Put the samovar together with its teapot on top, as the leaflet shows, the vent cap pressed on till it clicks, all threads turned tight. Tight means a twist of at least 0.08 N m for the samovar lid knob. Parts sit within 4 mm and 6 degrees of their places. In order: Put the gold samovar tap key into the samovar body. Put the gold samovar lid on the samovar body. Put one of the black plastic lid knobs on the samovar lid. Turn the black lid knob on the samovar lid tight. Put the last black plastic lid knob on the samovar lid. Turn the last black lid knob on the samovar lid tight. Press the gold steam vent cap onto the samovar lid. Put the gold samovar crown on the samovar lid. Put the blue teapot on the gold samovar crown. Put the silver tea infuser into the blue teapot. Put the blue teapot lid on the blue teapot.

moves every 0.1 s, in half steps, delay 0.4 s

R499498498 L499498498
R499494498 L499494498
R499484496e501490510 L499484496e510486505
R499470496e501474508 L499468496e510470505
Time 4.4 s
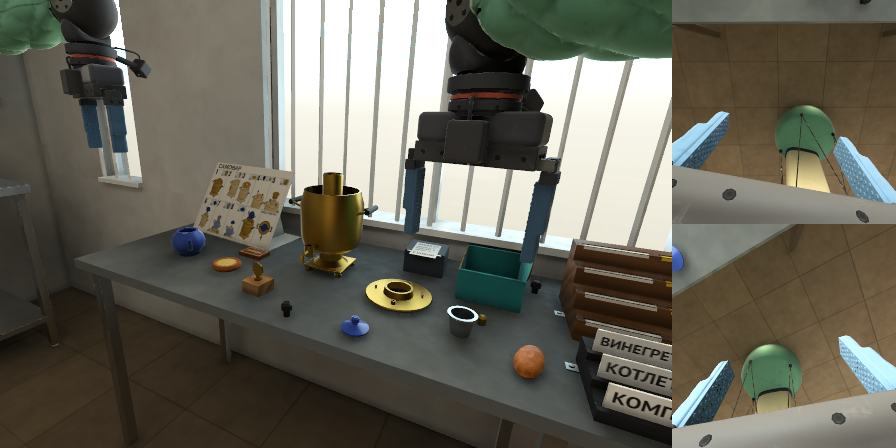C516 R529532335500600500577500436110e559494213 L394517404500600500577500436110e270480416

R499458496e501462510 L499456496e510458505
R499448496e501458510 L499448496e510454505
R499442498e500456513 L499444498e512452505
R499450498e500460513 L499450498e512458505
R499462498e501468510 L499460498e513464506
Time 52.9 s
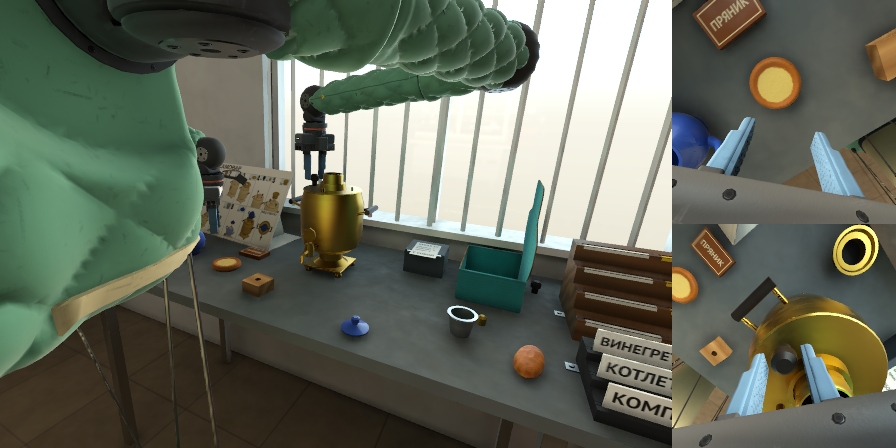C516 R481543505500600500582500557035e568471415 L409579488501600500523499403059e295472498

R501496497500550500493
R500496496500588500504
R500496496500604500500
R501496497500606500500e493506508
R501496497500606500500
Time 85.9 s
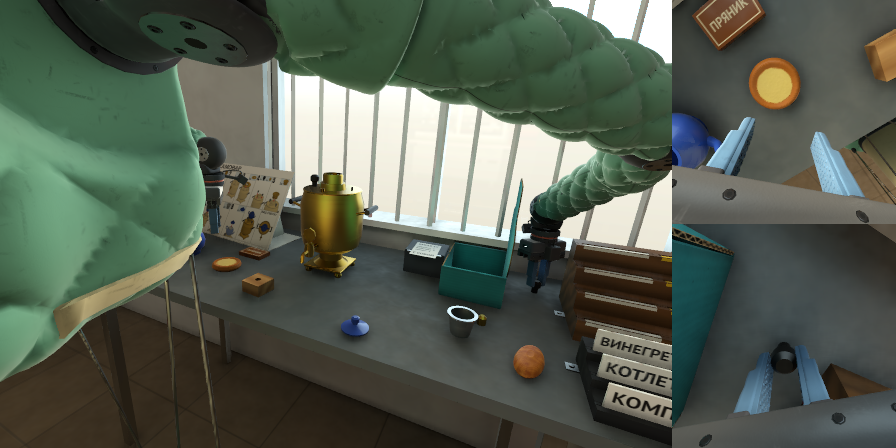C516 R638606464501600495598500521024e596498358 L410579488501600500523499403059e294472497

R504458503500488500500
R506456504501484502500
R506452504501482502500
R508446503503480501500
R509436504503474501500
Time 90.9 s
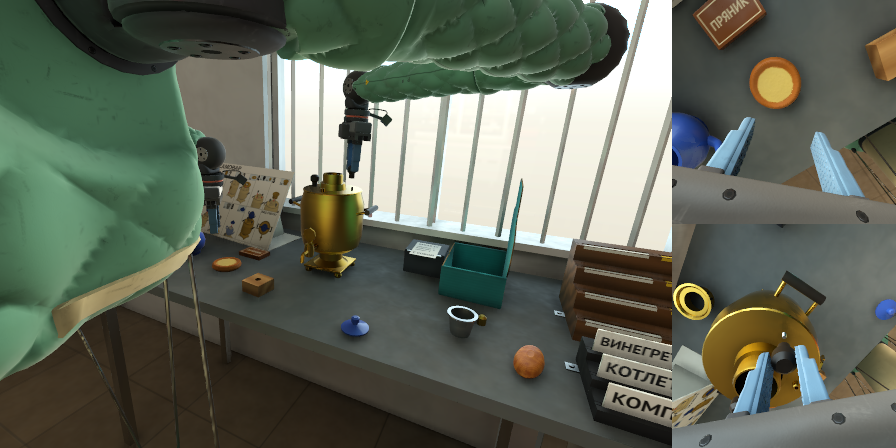C516 R508534491496600498532499405024e585471390 L409579488501600499523499403059e294472497

hold
hold
R501500497
R501504497
R502508495
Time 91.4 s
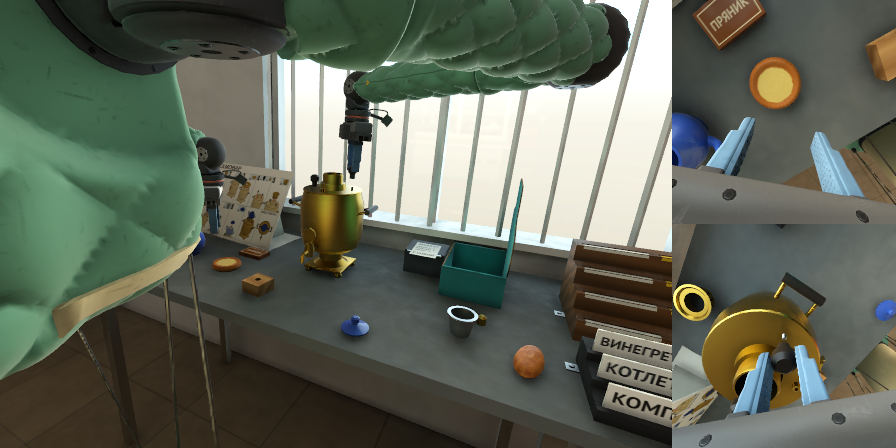C516 R508534491496600498531499405024e585471390 L409579488501600500523499403059e294472497

R502508495
R500508496
R501508497
R501508497
R501510497
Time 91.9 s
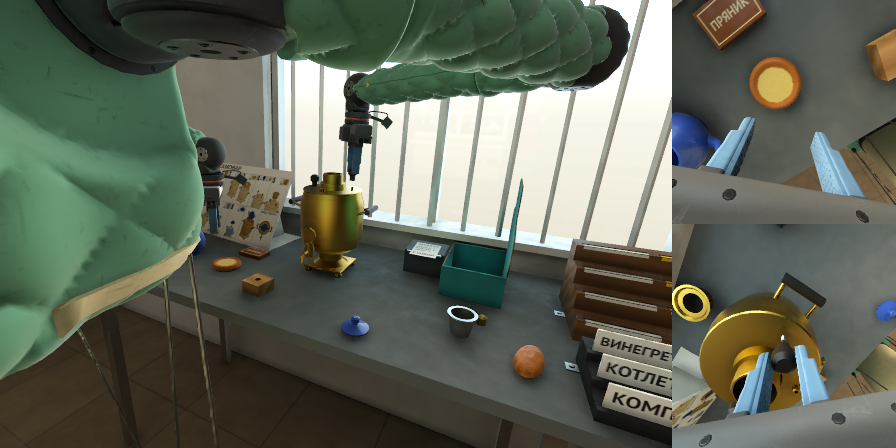C516 R508536491496600498531499405024e586472390 L409579488501600499523499403059e294472497

R500510496
R501508497
R501508497
R501508497
R501506497
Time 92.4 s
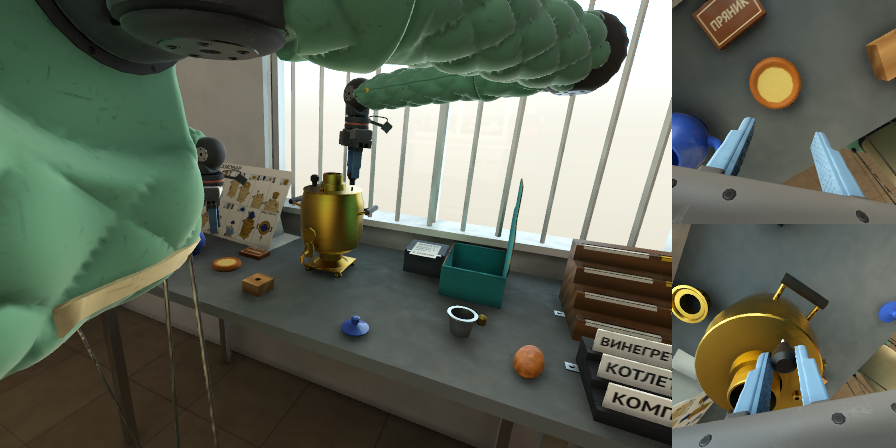C516 R508539491496600498531499405024e586473390 L409579488501600499523499403059e294472497

R501504497
R501502497
R501502497
hold
hold
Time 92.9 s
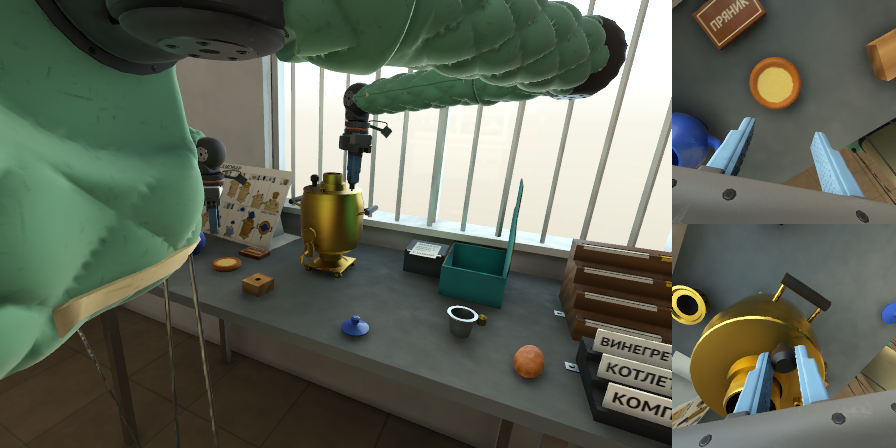C516 R508542491496600498531499405024e585475390 L409579488501600499523499403059e294472497

R500500496500544500500
R501500497500590500500e500506500
R501500497500606500500
R499500498500606500500
R500500500500604500500e496508506
R500500500500606500500
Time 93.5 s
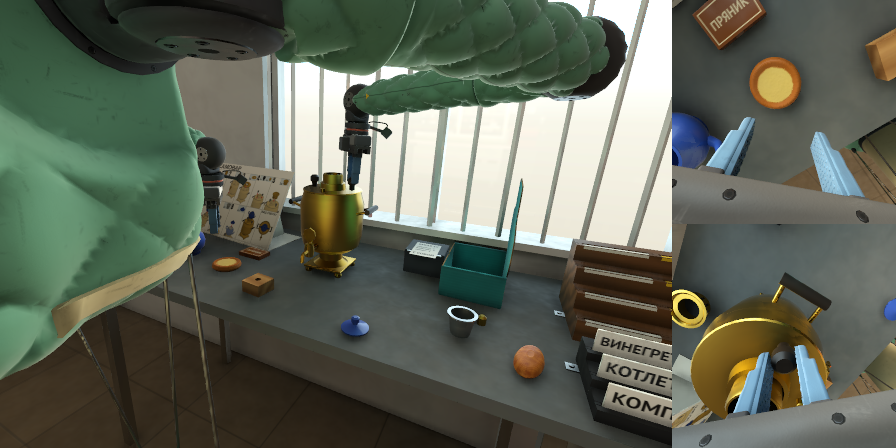C516 R508542491495600499510500400024e586475389 L409579488501600499523499403059e295472498

R502500499500608500500
R502500499500604500500e496504509
R502500499500604500500
R502500499500606500500
R504500498502606499500
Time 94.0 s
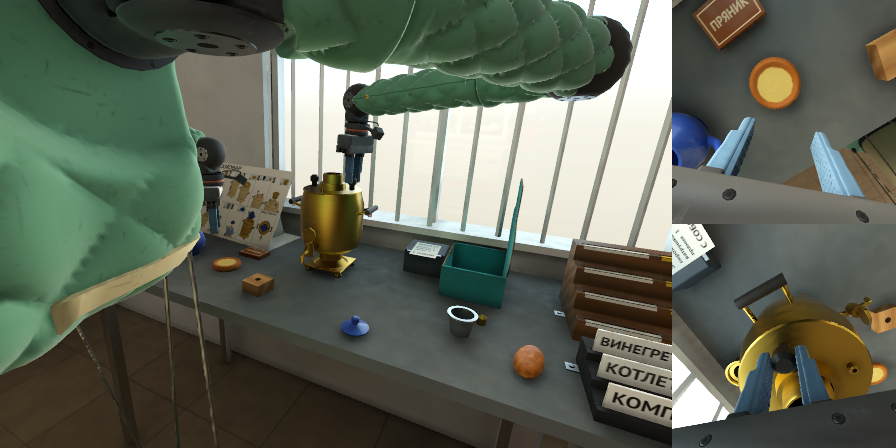C516 R508542491497600503421499439024e586476389 L409579488501600500523499403059e295472498

R503500496502606499500
R503500496500606500500e490506516
R503500496500606500500
R503500496500606500500
R503500496500606500500
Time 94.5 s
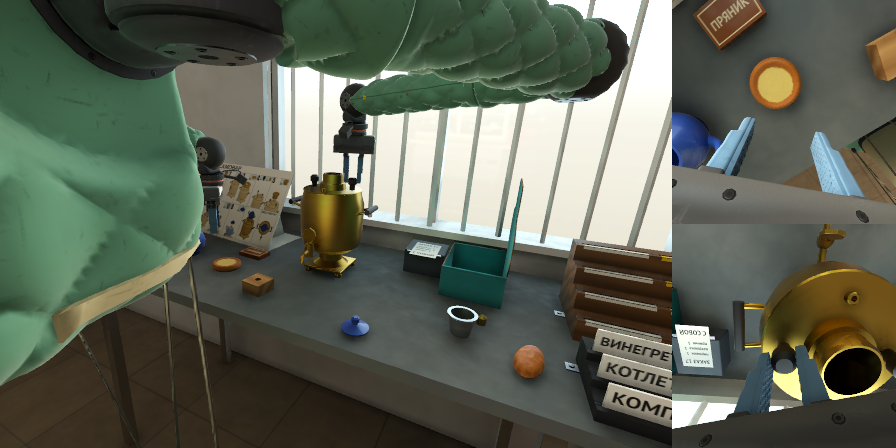C516 R509542492501600505406499534024e586477390 L409579488501600499523499403059e294473497

R503500496500606500500e490510516
R502500495500604500500
R502500495500606500500
R502500495500598500500e491514513
R503500496500562500500
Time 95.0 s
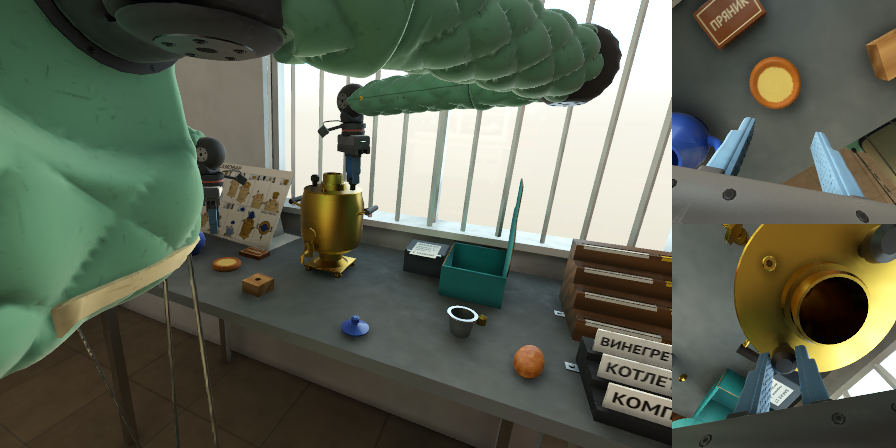C516 R509542492504600502469499595024e585478391 L409579488501600499523499403059e294472498

hold
hold
hold
R501498497500500500500
hold
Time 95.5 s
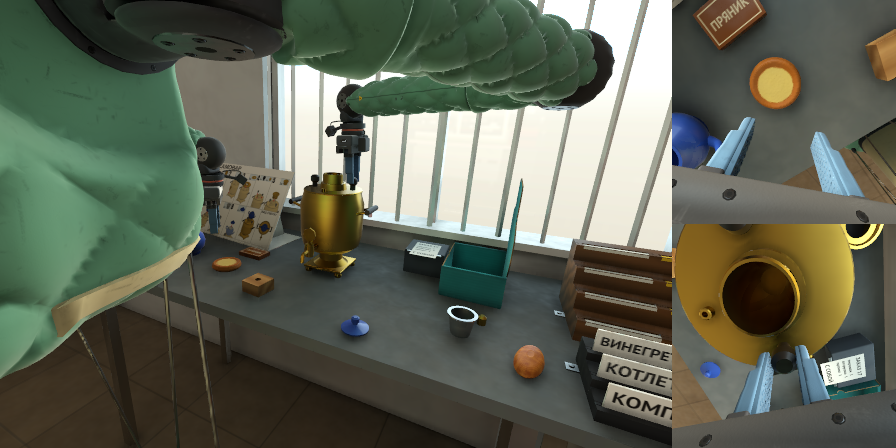C516 R509543491504600498552499585024e584479392 L409579488501600500523499403059e295472498

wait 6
R501498497500456500510
R503500496500414500500
R503500496500396500500
R501500497500392500500e499494503
R499498498500392500500
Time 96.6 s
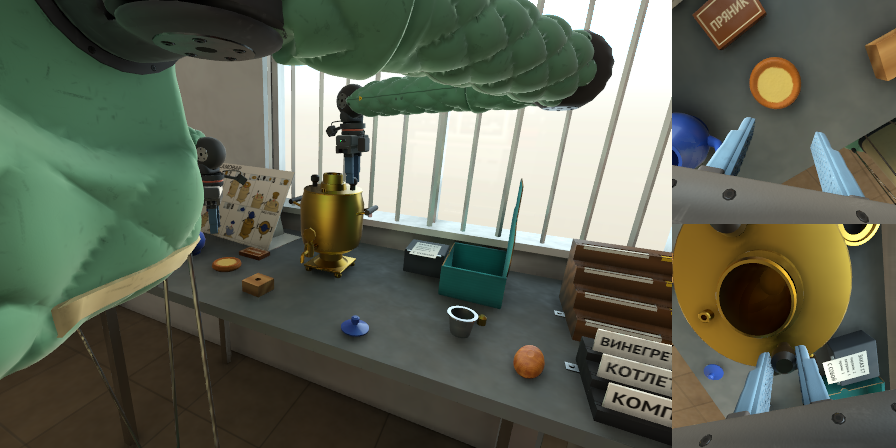C516 R509543492504600498549500587024e584479393 L409579488501600499523499403059e294472498

R500494500500394500500
R499496498500394500500
R500498496500394500500e500498500
R501498497501396502500
R499496498501396502500
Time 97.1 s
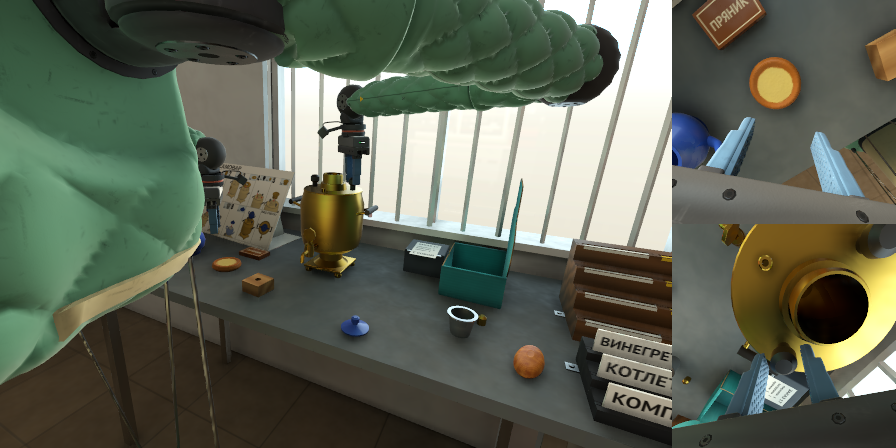C516 R509543492504600502454500589034e585477391 L409579488501600499523499403059e294473497

R498500496500394500500
R499496498500394500500e496502506
R501496497500396500500
R500496496501394502500
R499500494501394502500e496504506
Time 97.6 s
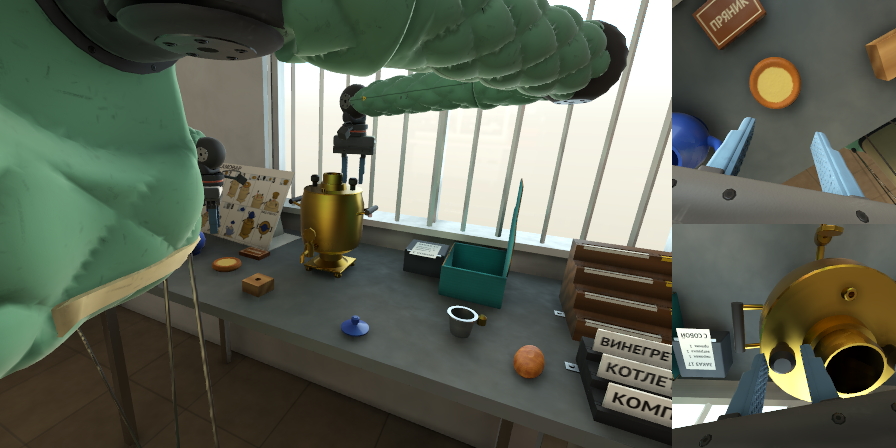C516 R508543492499600504400500497034e586477389 L409579488501600500523499403059e294472497

R500498496500396500500
R501496497500396500500
R501496497500394500500
R502498495500396500500e493502513
R502498495500396500500
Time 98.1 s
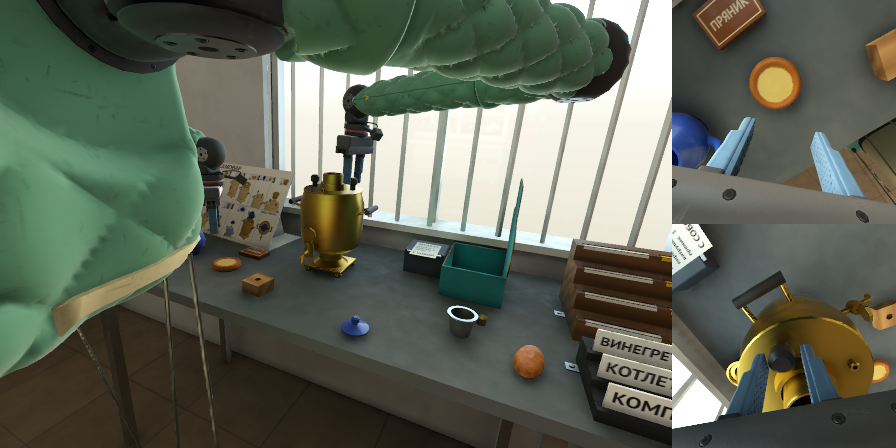C516 R508543492496600502448499414034e586476389 L409579488501600500523499403059e294472497

R500498496501394502500
R500498496500394500500e489502519
R503496496500394500500
R501496497500390500500
R501494497500392500500e490500516
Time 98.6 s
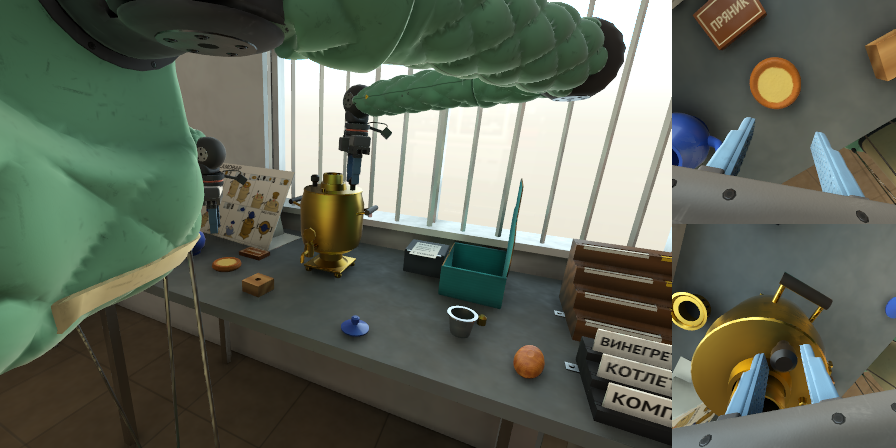C516 R508543491496600497545500411034e585476391 L409579488501600499523499403059e295472498

R503498496500388500500
R503498496500390500500e493496513
R503500496500390500500
R502494499500422500500
R501496497500468500500
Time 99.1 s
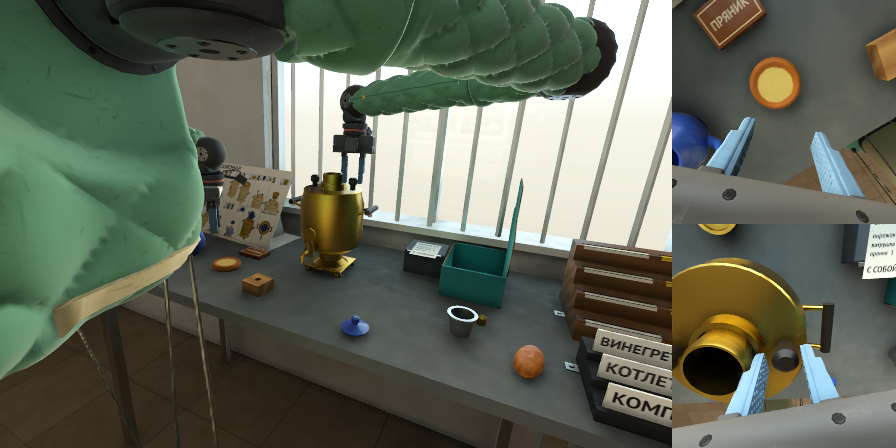C516 R508543491500600495598499482034e584475392 L409579488501600500523499403059e294472497

hold
hold
R501498497500500500484
hold
hold
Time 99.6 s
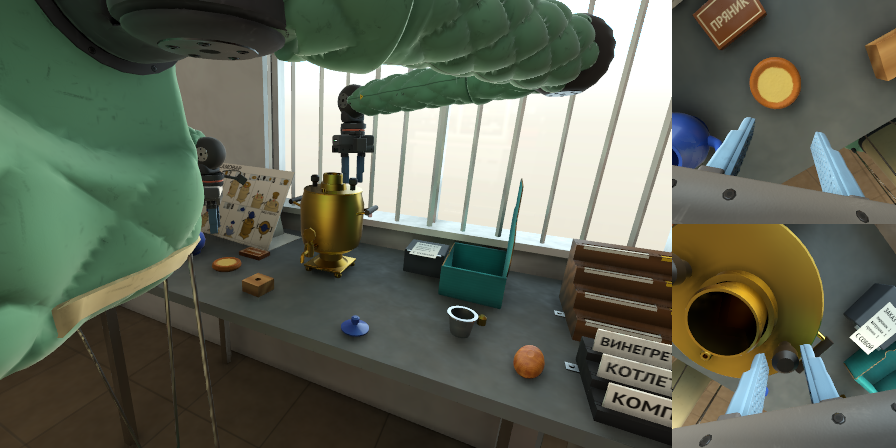C516 R509543491503600496588500547034e584473393 L409579488501600499523499403059e294472497

hold
R500498496500502500500
R500498496500534500493
R500498496500578500504
R501498497500604500500e496506506
R501498497500612500500
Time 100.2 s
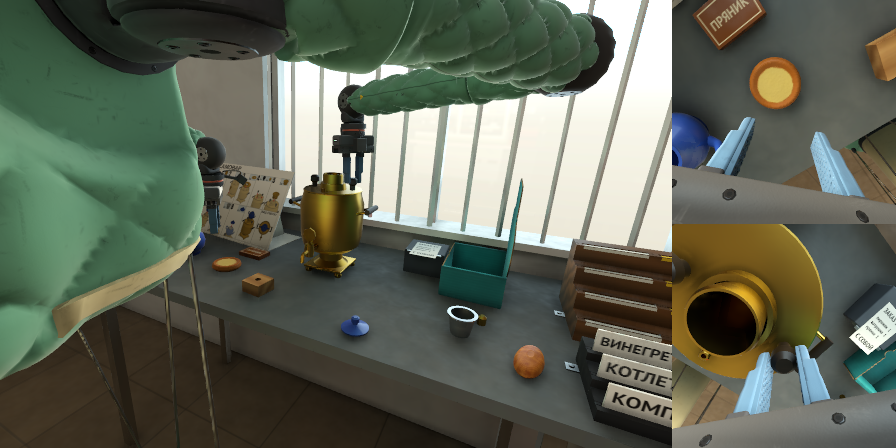C516 R509543491503600496588500547025e584473393 L409579488501600499523499403059e294472497

R499498498502610499500
R499498498502610499500
R499498498500608500500e500510500
R499498498500604500500
R499498498500604500500
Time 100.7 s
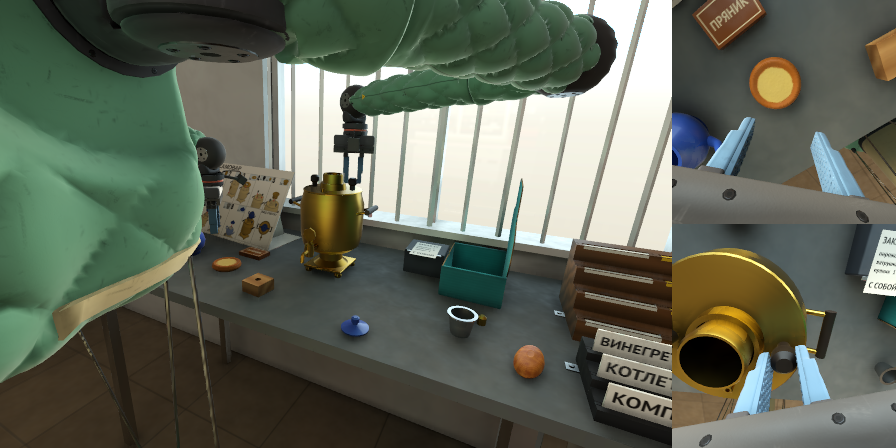C516 R509543491499600495598499478025e584474393 L409579488501600499523499403059e294472497

R499498498500606500500e500508500
R499498498500606500500
R499498498500606500500
R501498497500606500500e496504506
R501498497500608500500
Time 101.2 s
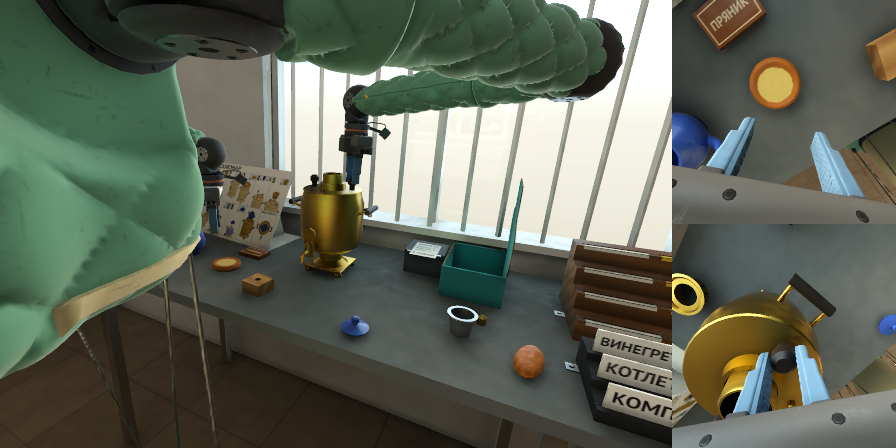C516 R508543491495600498522499402025e585476390 L409579488501600499523499403059e294472497

R502498499500604500500
R502498499500604500500
R502498499500606500500
R504498498500604500500e494506510
R503498496502604499500
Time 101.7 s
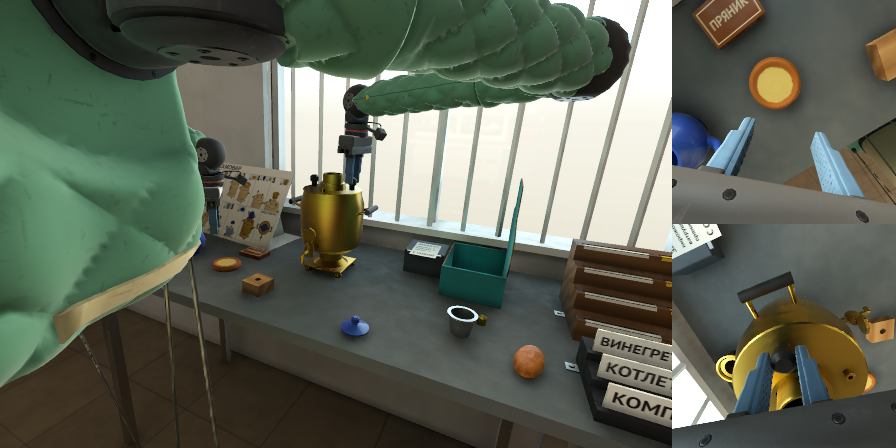C516 R508543492496600503429499430025e586476389 L409579488501600499523499403059e294473497

R503498496502606499500
R500500496500606500500e492506515
R500498496500606500500
R500498496500608500500
R503498496500606500500
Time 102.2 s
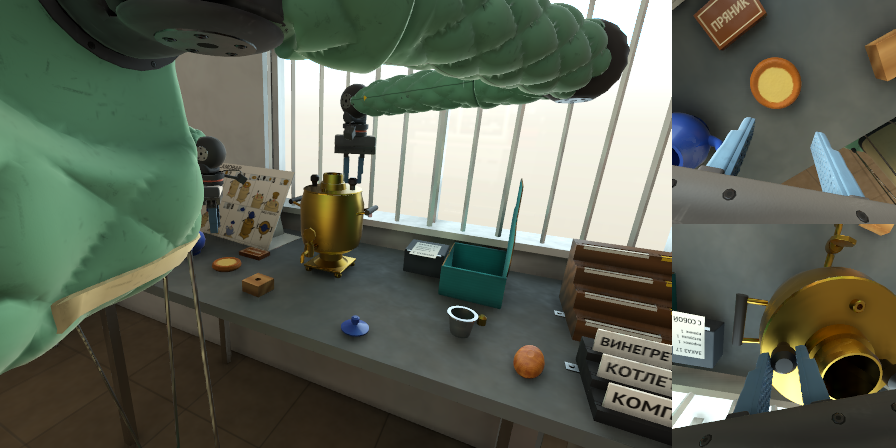C516 R509543492500600505401500512025e586476389 L409579488501600500523499403059e295471498

R503498496500608500500e490508516
R502498495500610500500
R502498495500610500500
R500498496500610500500
R500498496500580500500
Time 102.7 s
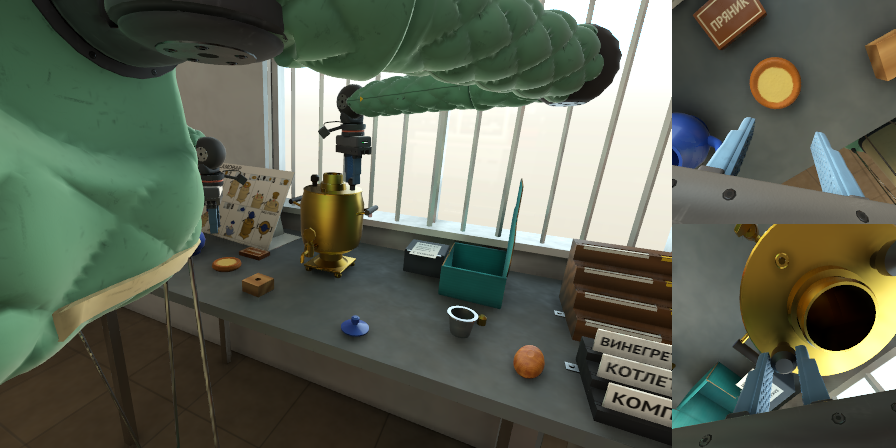C516 R509543492505600502457500590025e585478391 L409579488501600499523499403059e294472497

R501498497500536500500
hold
hold
R501498497500452500510e496496506
R501498497500406500500
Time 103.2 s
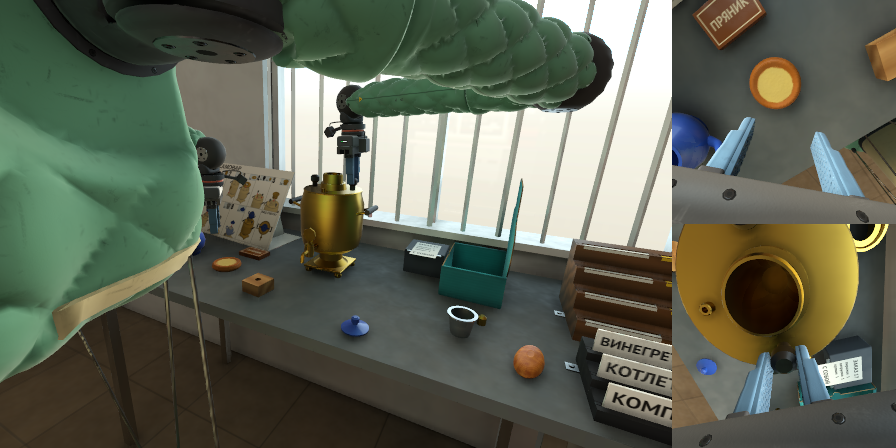C516 R509543491505600498552500586025e584480393 L409579488501600499523499403059e294472497

R501498497500390500500
R501498497501388502500e500498500
R502496499501390502500
R499496498500392500500
R499496498502394499500e497500504
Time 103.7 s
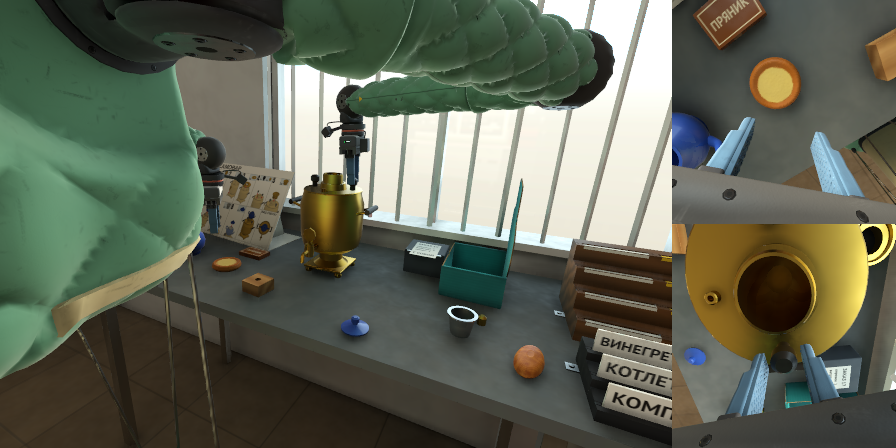C516 R509543491505600499511500599035e584479392 L409579488501600500523499403059e294472498

R499496498502394499500
R499498498500396500500
R498500496500396500500e499500503
R501496497500394500500
R500496496500396500500
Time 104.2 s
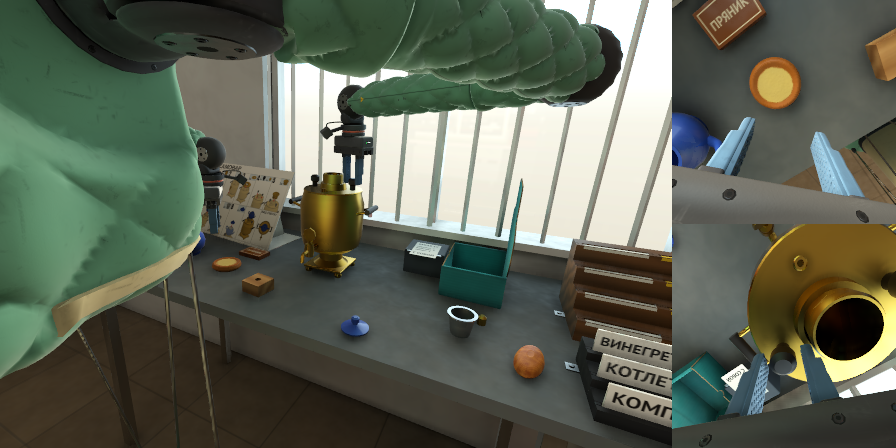C516 R509543492503600504420500560035e585477390 L409579488501600500523499403059e295471498

R500496496501396502500
R500498496500396500500e496504506
R500498496500396500500
R498498496500394500500
R501500497500396500500e493506513
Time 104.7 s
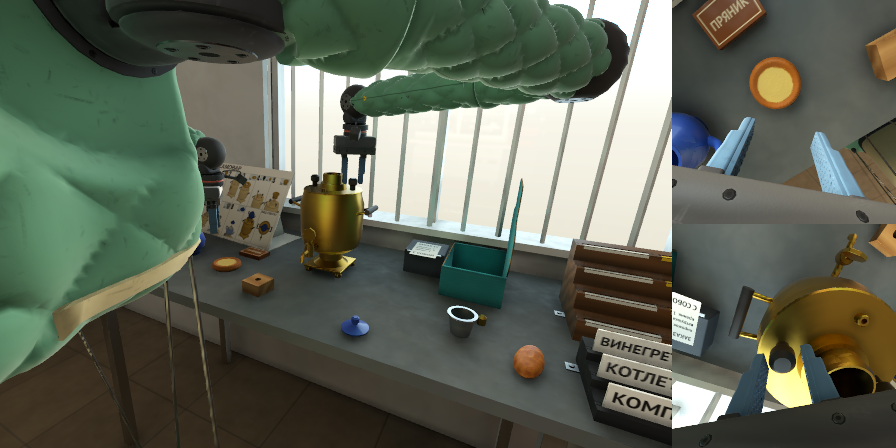C516 R508543492498600505407500464035e586476389 L409579488501600499523499403059e294472497

R501496497500394500500
R502496495500394500500
R502498495500392500500e490502516
R502498495500392500500
R500496496500394500500
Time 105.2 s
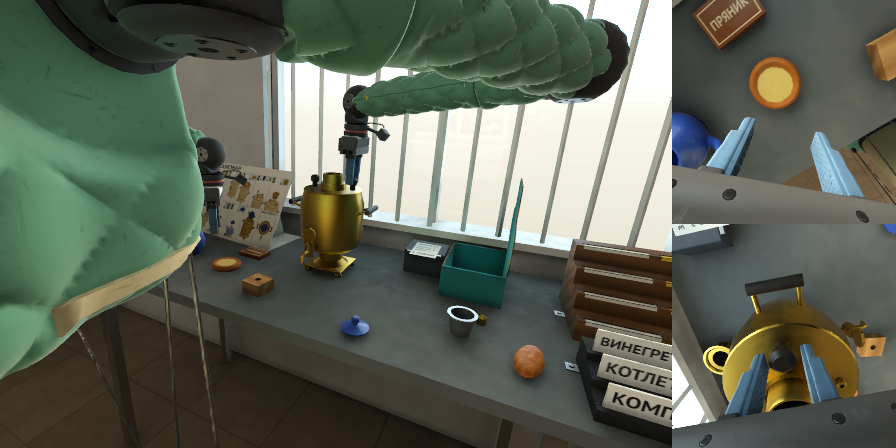C516 R508543492495600501479500402035e586476390 L409579488501600499523499403059e294472497

R500500496500394500500
R502496499500390500500e489500519
R504496498500390500500
R503496496500390500500
R503496496500390500500e490496516
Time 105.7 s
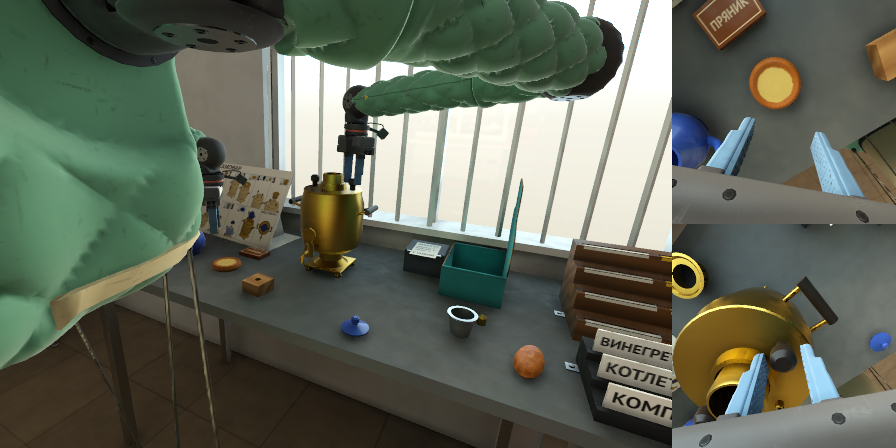C516 R508543491497600497565500424035e585475391 L409580488501600499523499403059e295471498

R503498496500394500500
R501496497500430500500
R501498497500476500500
hold
hold
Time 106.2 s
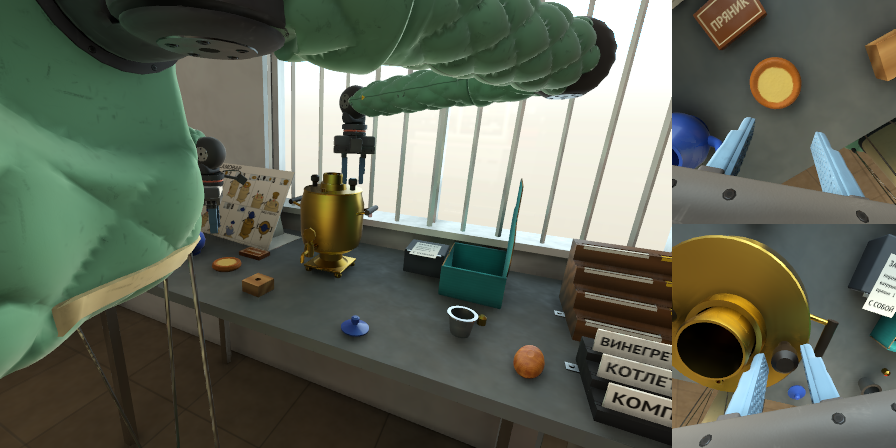C516 R509543491502600495596500528035e584473393 L409579488501600499523499403059e294472497

R501496497500500500483
hold
R500498496
hold
R500498496500506500500
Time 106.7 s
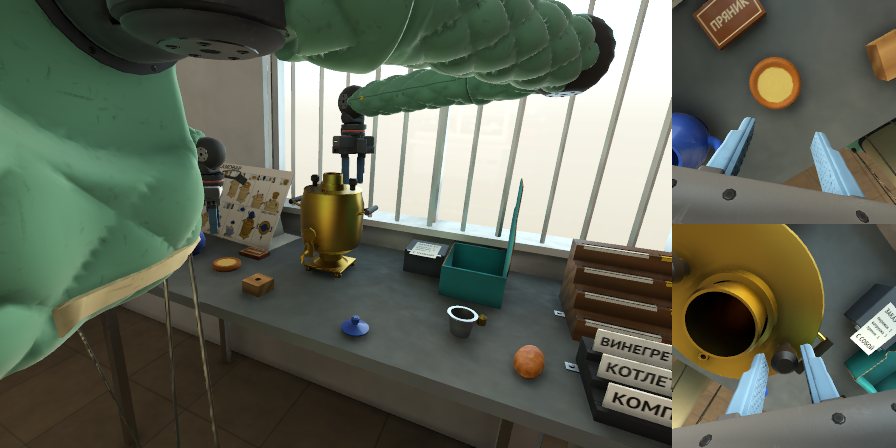C516 R509543491502600495588500547035e584474393 L409579488501600499523499403059e294472497

R500498496500542500500
R501498497502586499500
R501498497502608499500e496506506
R499498498500608500500
R499498498500610500500
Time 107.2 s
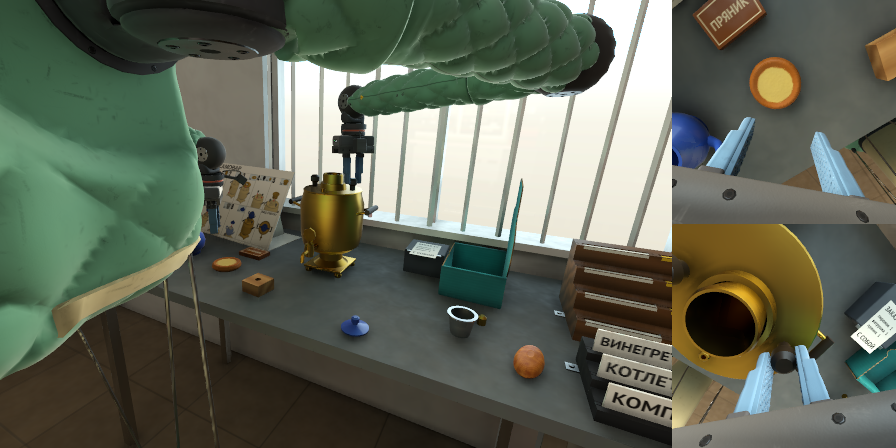C516 R509543491502600495591500542024e584473393 L409579488501600500523499403059e294472497

R499498498500612500500
R501498497500608500500e497508504
R501498497500604500500
R499498498500606500500
R499498498500604500500
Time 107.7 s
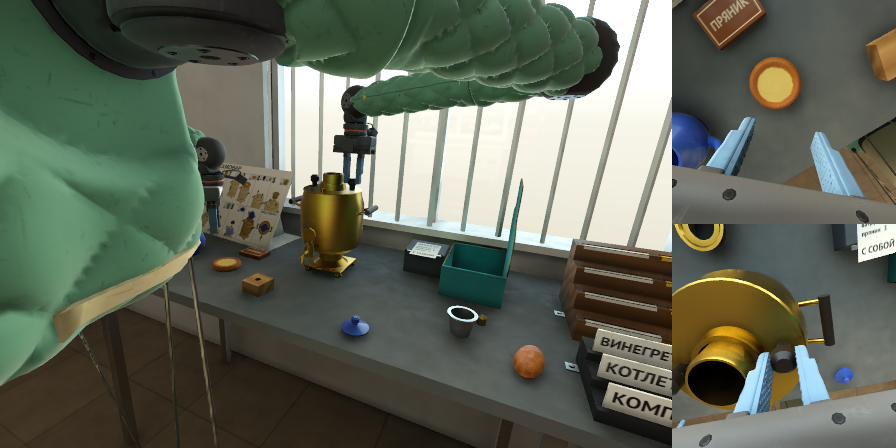C516 R508543491497600496577500436024e585475392 L409579488501600499523499403059e294473497

R499498498500606500500e497506504
R501498497500606500500
R501498497500606500500
R501498497500608500500e496508506
R501498497500606500500
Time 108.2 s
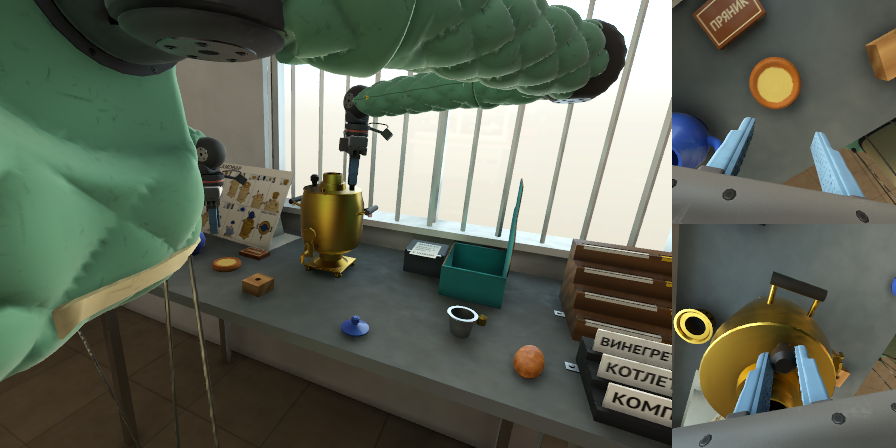C516 R508543492495600500498500400024e586476390 L409579488501600499523499403059e294472497

R504498498500604500500e494506510
R504498498500606500500
R503498496500608500500
R501498497500606500500e493508513
R501498497500606500500
